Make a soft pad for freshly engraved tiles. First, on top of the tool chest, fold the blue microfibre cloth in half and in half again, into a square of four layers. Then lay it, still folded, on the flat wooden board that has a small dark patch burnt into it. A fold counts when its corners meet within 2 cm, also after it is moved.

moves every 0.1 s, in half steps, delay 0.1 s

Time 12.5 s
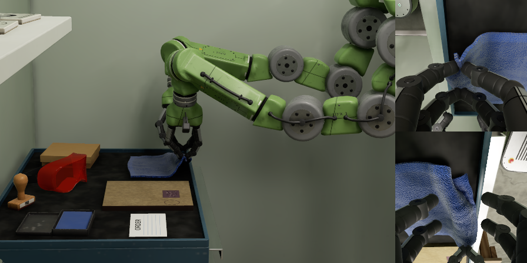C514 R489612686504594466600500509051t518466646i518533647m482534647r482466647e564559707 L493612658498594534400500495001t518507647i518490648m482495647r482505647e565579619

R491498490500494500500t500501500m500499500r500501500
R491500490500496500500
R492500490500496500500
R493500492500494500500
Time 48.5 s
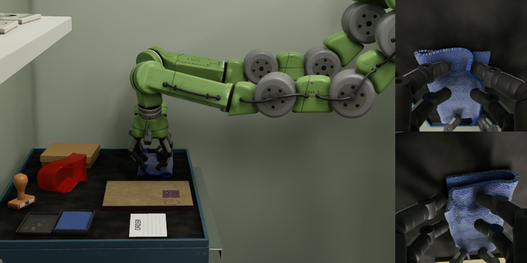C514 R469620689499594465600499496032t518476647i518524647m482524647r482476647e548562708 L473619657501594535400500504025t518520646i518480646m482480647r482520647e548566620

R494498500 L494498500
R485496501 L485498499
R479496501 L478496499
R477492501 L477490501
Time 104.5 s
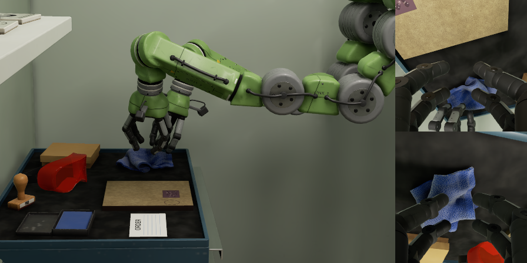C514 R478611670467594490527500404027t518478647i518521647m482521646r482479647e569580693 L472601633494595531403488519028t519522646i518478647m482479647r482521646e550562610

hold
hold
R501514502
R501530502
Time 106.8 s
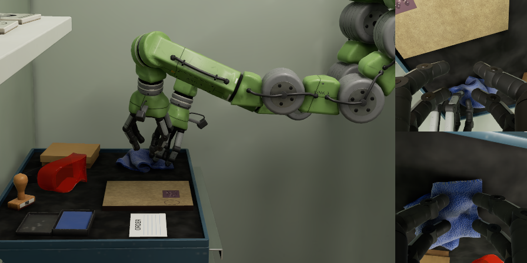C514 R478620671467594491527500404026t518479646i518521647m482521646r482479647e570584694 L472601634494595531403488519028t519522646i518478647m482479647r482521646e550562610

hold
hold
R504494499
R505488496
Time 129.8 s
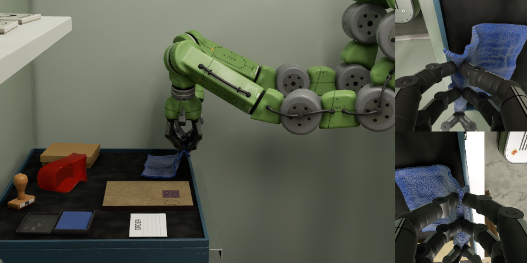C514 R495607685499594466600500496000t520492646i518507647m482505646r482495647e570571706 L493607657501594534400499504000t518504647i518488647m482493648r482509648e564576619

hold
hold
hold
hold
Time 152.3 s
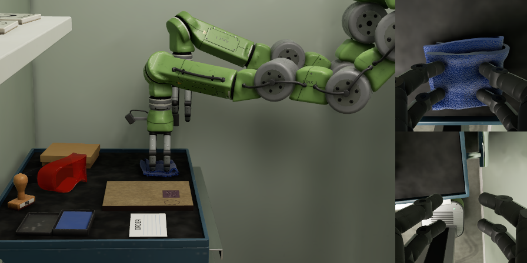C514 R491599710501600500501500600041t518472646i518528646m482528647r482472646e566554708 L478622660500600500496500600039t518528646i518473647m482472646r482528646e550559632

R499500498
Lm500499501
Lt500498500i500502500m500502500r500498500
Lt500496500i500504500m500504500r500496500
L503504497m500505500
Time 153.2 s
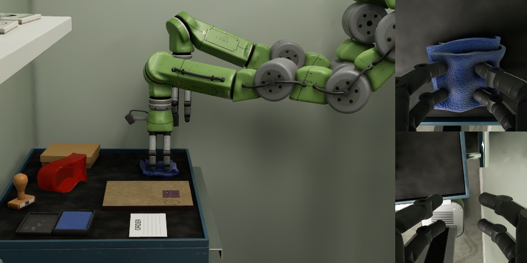C514 R490599710501600500501500600041t518472646i518528646m482528647r482472646e565555707 L478622660500600500496500600030t518523646i518477646m482477646r482523646e550559632

Lt500496500i500504500m500505500
Lt500496500i500504500m500505500r500496500
Lt500496500i500504500m500505500r500496500
Lt500495500i500504500m500505500
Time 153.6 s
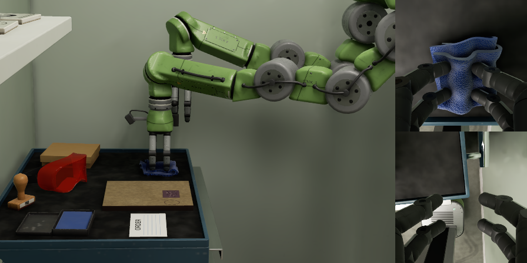C514 R490599710501600500501500600041t518472646i518528646m482528647r482472646e565555707 L478622660500600500496500600023t518519646i518481646m482481647r482521646e550559632

Lt500495500i500504500m500506500r500496500
Lt500495500i500505500m500506500r500495500
Lt500494499i500505500m500507499
Lt500493499i500506500m500508499r500494500
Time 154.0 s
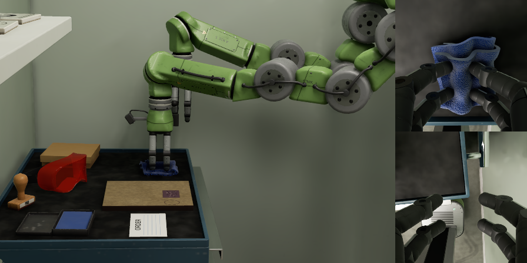C514 R490599710501600500501500600041t518472646i518528646m482528647r482472646e565555707 L478622660500600500496500600017t518516647i518483647m482484648r482518647e550559632

Lt500498499i500507499
Li500503499m500503499r500493499
Lt500493497i500510496m500511495r500490496
Lt500482493i500524489m500525488r500477489
Lt500474487i500535481m500536479r500466481
Lt500473485i500536478m500538476r500464479
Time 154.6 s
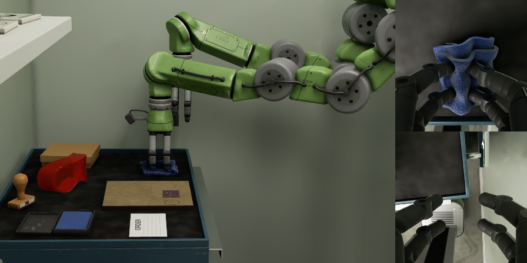C514 R490599710501600500501500600041t518472646i518528646m482528647r482472646e565555707 L478622660500600500495500600011t518513647i518486647m482488647r482515646e550559632

hold
Lt500475486m500536477
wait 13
L503502497
L504492499
L504478499
L504466494
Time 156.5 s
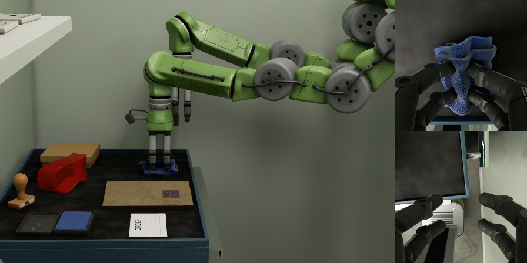C514 R490599710501600500501500600041t518472646i518528646m482528647r482472646e565555707 L478621660500600500495500600008t518511646i518487646m482489647r482514646e550558632

L504460488
L505464484
L503470484
L503482489
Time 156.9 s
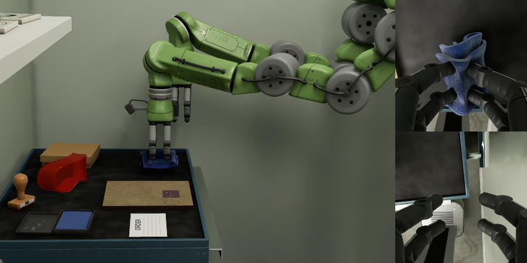C514 R490599710501600500501500600041t518472646i518528646m482528647r482472646e565555707 L478614659500600500496500600008t519511646i518487646m482489647r482514646e551555631

hold
hold
hold
L501494478
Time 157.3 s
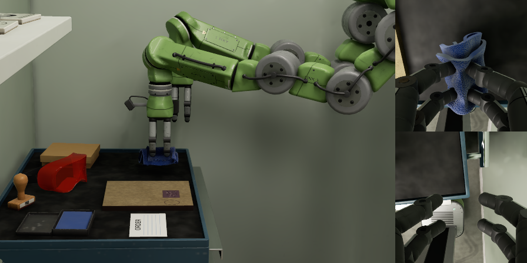C514 R490599710501600500501500600041t518472646i518528646m482528647r482472646e565555707 L478612657501600500496500600008t519511646i518487646m482489647r482514646e550554631

L499492458
L496490444
L496490436
L496492430
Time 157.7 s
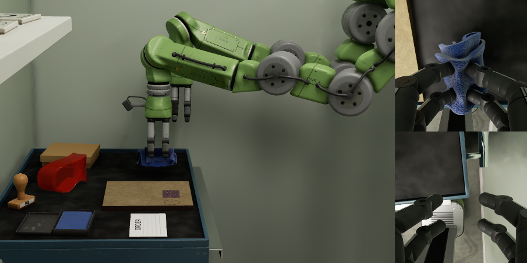C514 R490599710501600500501500600041t518472646i518528646m482528647r482472646e565555707 L477610650500600500496500600008t519511646i518487646m482489647r482514646e551554627

L494492426
L491494423
L493498422
L493504422
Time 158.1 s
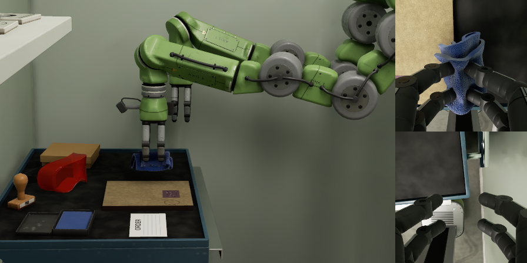C514 R490599710501600500501500600041t518472646i518528646m482528647r482472646e565555707 L475609634501600500496500600008t519511646i518487646m482489647r482514646e551554620

L494510426
L495518434
L496524442
L496526451
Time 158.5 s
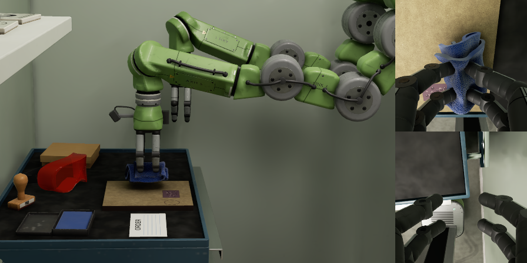C514 R490599710501600500501500600041t518472646i518528646m482528647r482472646e565555707 L473612619501600500496500600008t519511646i518487646m482489647r482514646e550555612

L498522463
L499514479
Le497520497
Le498516501
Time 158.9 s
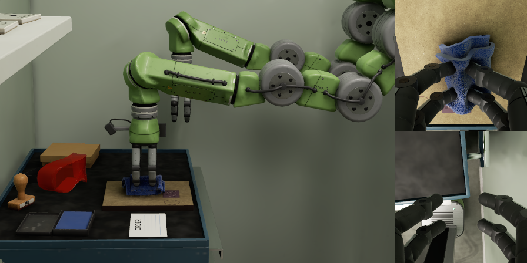C514 R490599710501600500501500600041t518472646i518528646m482528647r482472646e565555707 L472617610501600500496500600008t519511646i518487646m482489647r482514646e549557609

L504498501
hold
Lt500476487i500534480m500535478r500466481
Lt500485492i500524487m500524486r500477488
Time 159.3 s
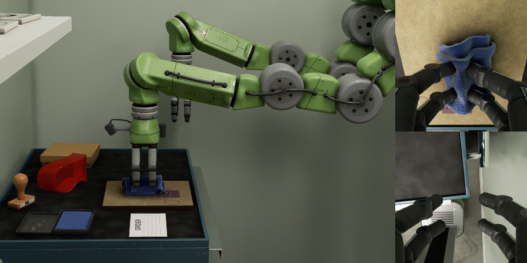C514 R490599710501600500501500600041t518472646i518528646m482528647r482472646e565555707 L472617610501600500496500600008t519511646i518487646m482489647r482514646e549559609

Lt500504498i500501497m500500496r500499497
Lt500517501i500484501m500483500r500515501
Lt500519501i500481501m500480500r500517501
Lt500516501i500481501m500481501r500517501
Lt500506500i500492500m500491500r500508500
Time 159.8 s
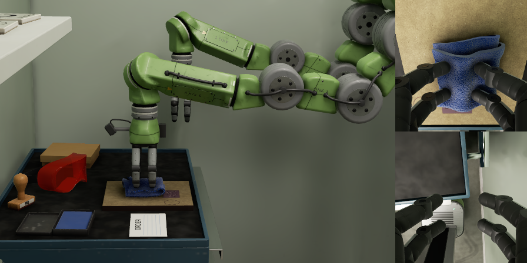C514 R490599710501600500501500600041t518472646i518528646m482528647r482472646e565555707 L472617610501600500496500600034t519526647i518476646m482476646r482525646e549559609

Lt499500500i500499500m500499500r500501500
Lt500499500
Lt500493498i500510498m500510498r500490498
Lt500488497i500517496m500517496r500483496
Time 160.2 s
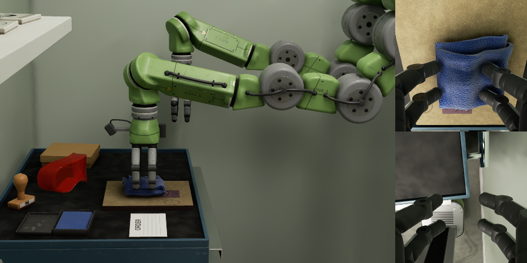C514 R490599710501600500501500600041t518472646i518528646m482528647r482472646e565555707 L472617610501600500496500600047t518531647i518469647m482469646r482531646e549559609

Li500515496
Lt500494500i500507499m500507499r500493499
Li500501501m500501501r500499501
Lt500500501i500498502m500499502r500501502
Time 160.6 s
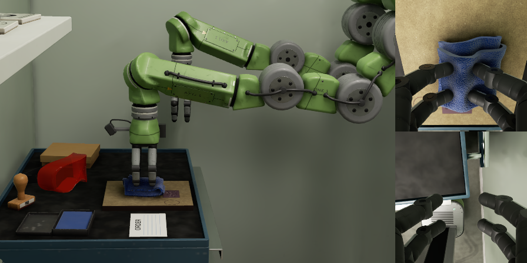C514 R490599710501600500501500600041t518472646i518528646m482528647r482472646e565555707 L472617610501600500496500600021t518520645i518483644m482483643r482517643e549559609

Lt500500501m500499502r500501502
Li500499501m500499501r500501501
Lt500500501i500499501m500499501r500501501
hold
Lt500503501i500497501m500496501r500504501
Lt500508501i500492501m500491501r500509501
Lt500511500i500488500m500488500r500512500
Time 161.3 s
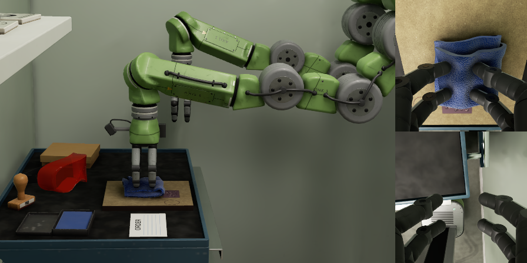C514 R490599710501600500501500600041t518472646i518528646m482528647r482472646e565555707 L472617610501600500496500600025t518521646i518480646m482480646r482519646e549559609

Li500490500m500490500r500510500
hold
hold
hold
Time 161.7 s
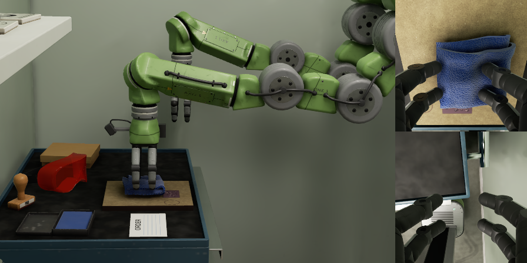C514 R490599710501600500501500600041t518472646i518528646m482528647r482472646e565555707 L472617610501600500496500600047t518532646i518469646m482469646r482531646e549559609

hold
L502496499
L502492499
L504490501
L504490501
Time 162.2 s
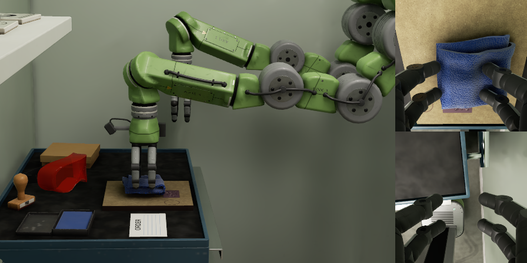C514 R490599710501600500501500600041t518472646i518528646m482528647r482472646e565555707 L472616610501600500496500600048t518532646i518468646m482468646r482532646e549558609

L503488501
L502484499
L504480499
L504480499
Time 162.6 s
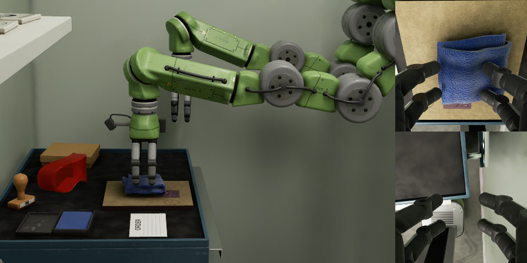C514 R490599710501600500501500600041t518472646i518528646m482528647r482472646e565555707 L472613610500600500496500600048t518532646i518468646m482468646r482532646e549557609

hold
L503494501
hold
hold
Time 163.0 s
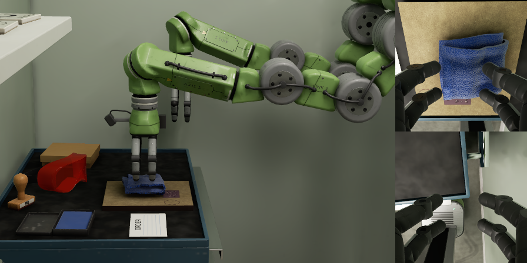C514 R490599710501600500501500600041t518472646i518528646m482528647r482472646e565555707 L472611610501600500496500600048t518532646i518468646m482468646r482532646e549556609

L502490499
L500478500
L500470500
L500468500
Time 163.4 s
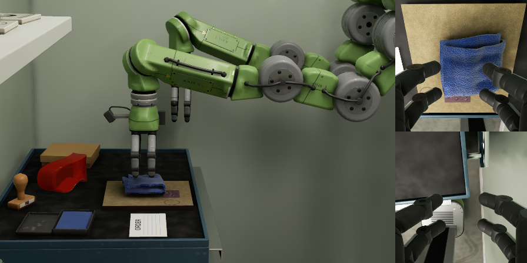C514 R490599710501600500501500600041t518472646i518528646m482528647r482472646e565555707 L471608610501600500496500600048t518532646i518468646m482468646r482532646e548554609

L500470500
L500474500
L500484500
hold
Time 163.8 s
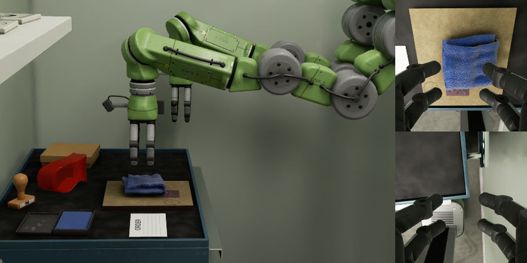C514 R490599710501600500501500600041t518472646i518528646m482528647r482472646e565555707 L471602610500600500496500600048t518532646i518468646m482468646r482532646e548550609

hold
L504496492504484501500t500506500i500494500m500494500r500506500
L503496484511468501500t500511500i500488500m500488500r500512500
L505496477513464502500t500516500i500484500m500484500r500516500
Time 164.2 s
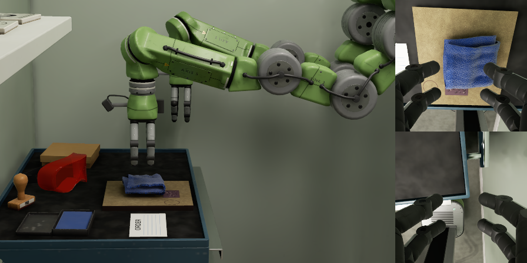C514 R490599710501600500501500600041t518472646i518528646m482528647r482472646e565555707 L470602609500600502488498599054t518535646i518465646m482465646r482535646e547550608

L504496475513464500500t500515500i500484500m500484500r500516500
L504496473514464497500
L503496472514464497500
L503496472514464497500
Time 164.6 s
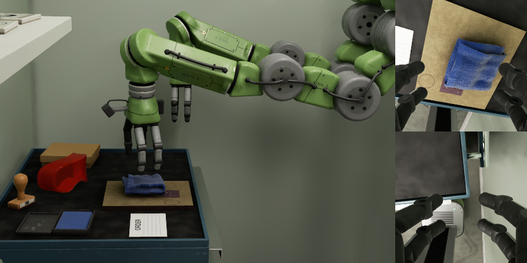C514 R490599710501600500501500600041t518472646i518528646m482528647r482472646e565555707 L471602604499599512461488591088t518552647i518448647m482448647r482552647e548553603

L505498471513464496500
L504498469513464496500
L504502469513464496500
L504504469513466494500
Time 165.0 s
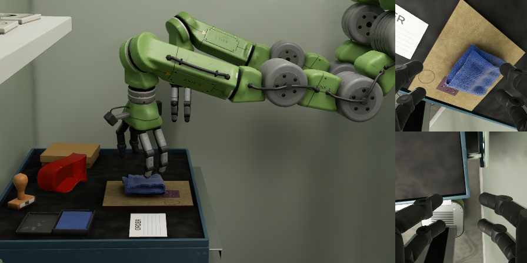C514 R490599710501600500501500600041t518472646i518528646m482528647r482472646e565555707 L471602598497598522437481576089t518552647i518447646m482447647r482553646e548555597

L504506469513466494500
L503506470514466491500
L503510470514466491500
L503508472514466491500
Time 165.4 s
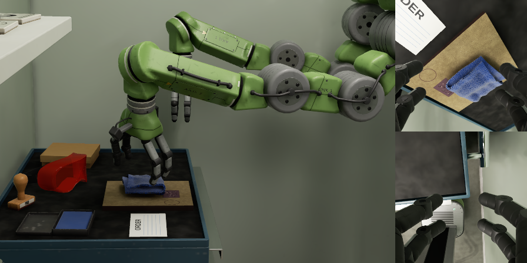C514 R490599710501600500501500600041t518472646i518528646m482528647r482472646e565555707 L471603591497595531419479555089t518552647i518447646m482447647r482553646e547557591

L506512473515466489500
L503512472515466489500
L504512473513466489500
L504512475513468487500
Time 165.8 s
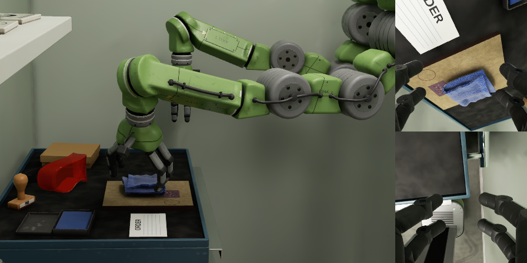C514 R490599710501600500501500600041t518472646i518528646m482528647r482472646e565555707 L471606585495591541406482529089t518552647i518447646m482447647r482553646e547558585

L503512476515468487500
L504512480515468487500
L504512482514468485500
L503510482516468484500
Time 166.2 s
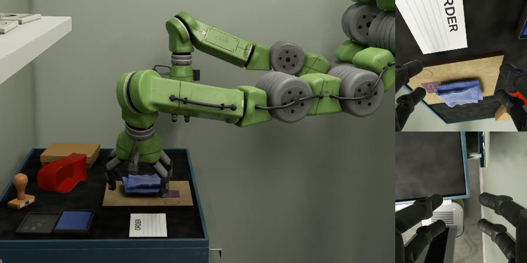C514 R490599710501600500501500600041t518472646i518528646m482528647r482472646e565555707 L471609580494587549401491504089t518552647i518447646m482447647r482553646e547559580

L503508484514472485500
L504502492508482491500
hold
hold
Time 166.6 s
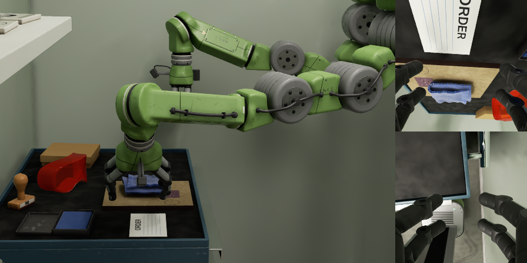C514 R490599709501600500501500600041t518472646i518528646m482528647r482472646e565555707 L471611577493583555401500486089t518552647i518447646m482447647r482553646e546559575

hold
L505498503
hold
L503496508t500491500i500506500m500506500r500494500
L502492520497502499500t500485500i500512500m500511500r500488500
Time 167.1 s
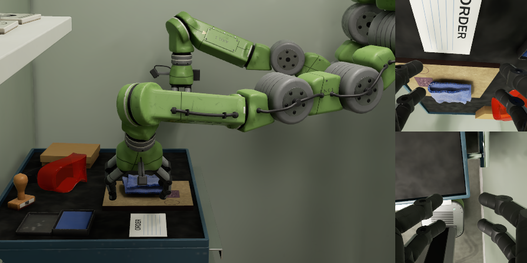C514 R490599710501600500501500600041t518472646i518528646m482528647r482472646e565555707 L471611577492584554401500486089t518552647i518447646m482447647r482553646e546559575

L504490530i500512500m500512500r500488500
L504488537498502501500t500494500i500512500m500512500r500488500
L504486543498502501500i500512500m500512500r500488500
L504486545497502499500t500496500i500512500m500512500r500488500
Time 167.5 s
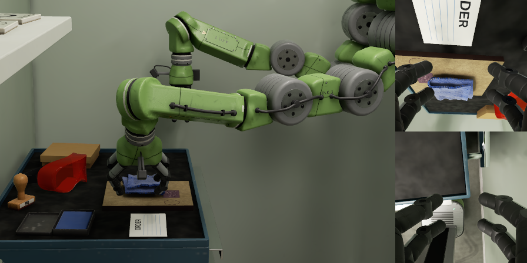C514 R490599710501600500501500600041t518472646i518528646m482528647r482472646e565555707 L471609583493584553401500487062t518538647i518460646m482460647r482540646e547561579

L502486546497502499500t500491500i500512500m500512500r500488500
L502488546498504501500t500488500i500505500m500505500r500495500
L503492547498504501500t500493500i500505500m500505500r500495500
L502494550497502499500t500495500m500503500
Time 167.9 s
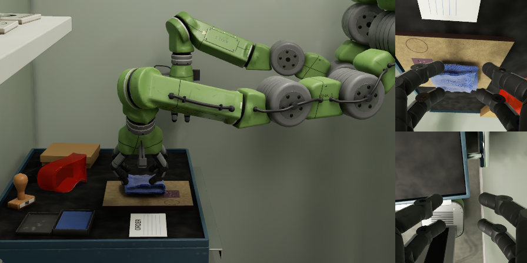C514 R490599710501600500501500600041t518472646i518528646m482528647r482472646e565555707 L471607592494585552401500489041t518530647i518473647m482473647r482527647e547563584

L502496550497502499500t500497499i500505499m500506499r500495499
L503500547496502501500t500491497i500513496m500513496r500487496
L504506545t500498500i500502500m500502500r500498500
L504508543497502499500t500501501i500496501m500496501r500504501
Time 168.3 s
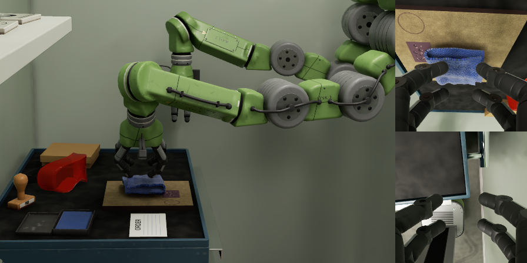C514 R490599710501600500501500600041t518472646i518528646m482528647r482472646e565555707 L470606602495587550400500491027t518523645i518480645m482480645r482520645e548565590

L505510540497502499500
L504512539498502501500
L502512533498502501500
L504510530497502499500
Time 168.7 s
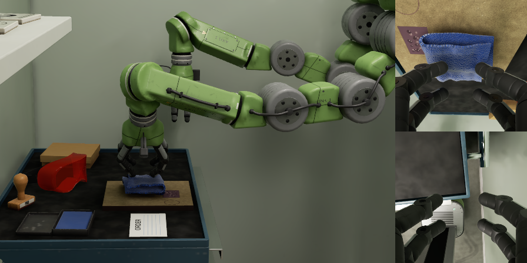C514 R490599710501600500501500600041t518472646i518528646m482528647r482472646e565555707 L471609611496588548400500492031t518523646i518476646m482476646r482524646e548568595

L504506520497502499500
L503502509
hold
hold
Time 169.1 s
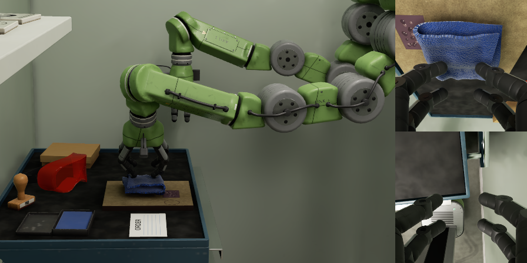C514 R490599710501600500501500600041t518472646i518528646m482528647r482472646e565555707 L471611616498588547400501494032t518524646i518476646m482476646r482524646e548569597

hold
L504502501
L504506501
L503508501
L502510499
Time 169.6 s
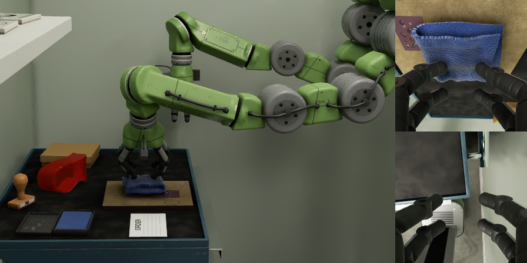C514 R490599710501600500501500600041t518472646i518528646m482528647r482472646e565555707 L471612616498588547400501494032t518524646i518476646m482476646r482524646e548569597

L504510499
L504510501
L503510501
L503510501
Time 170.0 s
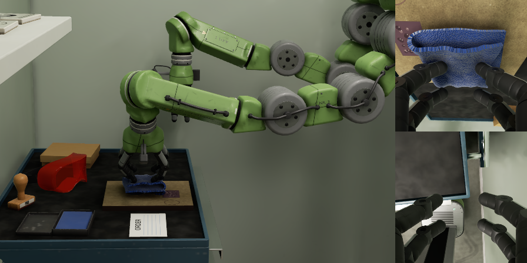C514 R490599710501600500501500600041t518472646i518528646m482528647r482472646e565555707 L471615616498588547400501494032t518524646i518476646m482476646r482524646e549570597

L503508501
L504510501
L504512501
L504512499i500500501
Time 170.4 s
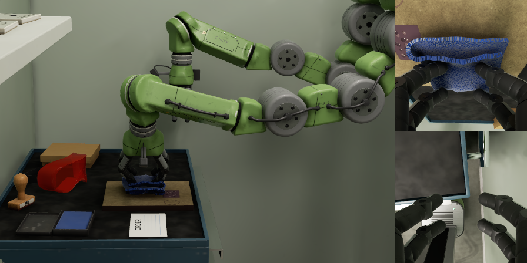C514 R490599710501600500501500600041t518472646i518528646m482528647r482472646e565555707 L471617616497588547400500494031t518523646i518476646m482476646r482524646e549571597

L503498501
Lt501501500
Lt501502501
hold
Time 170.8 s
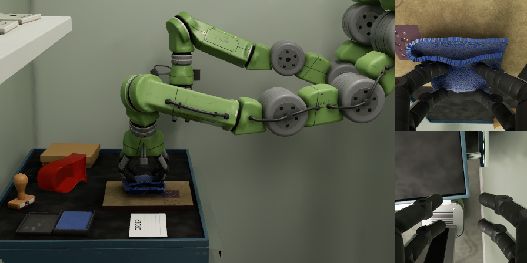C514 R490599710501600500501500600041t518472646i518528646m482528647r482472646e565555707 L471616616497588547400500494031t518523646i518477647m482476646r482524646e549571597

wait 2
Li500498500
L504498499t500509500i500492500m500494500r500506500
L504492499t500516500i500484500m500488500r500512500
L503486501t500523499i500476499m500484500r500516500
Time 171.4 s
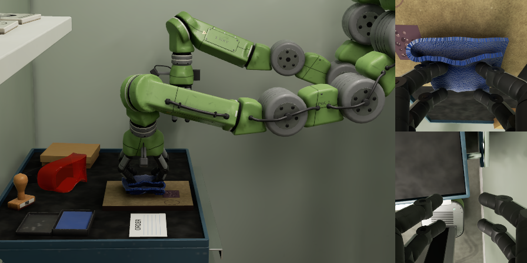C514 R490599710501600500501500600041t518472646i518528646m482528647r482472646e565555707 L471616616497588547400500494034t519525647i518476646m482475646r482525646e549571597

L503482501t500525498i500473498m500484500r500516500
L503476501t500518498i500478498
L504474499t500501500i500496500
L503480489501500502500t500493501i500506501
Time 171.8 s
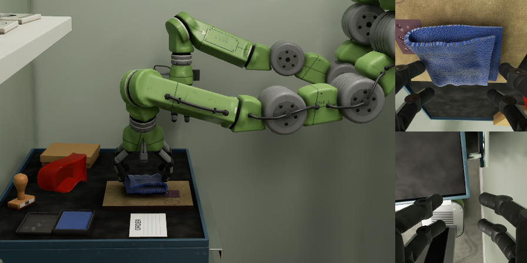C514 R490599710501600500501500600041t518472646i518528646m482528647r482472646e565555707 L471613616498588547400501494090t519553645i518448645m482457646r482543646e548570597

L503488478503498501500i500509501
L503488472t500496501
L504490467503498501500
L503490463504498501500
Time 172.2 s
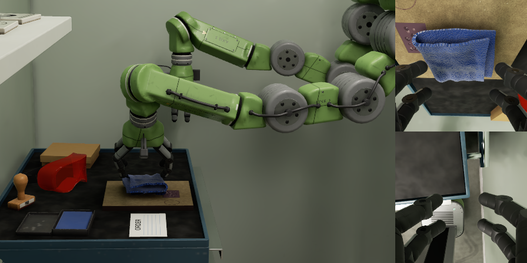C514 R490599710501600500501500600041t518472646i518528646m482528647r482472646e565555707 L471610612497588548400500493077t519546646i518454646m482455646r482545646e548568595

L504492461
L505494456503498501500
L505500456503496501500
L505504456
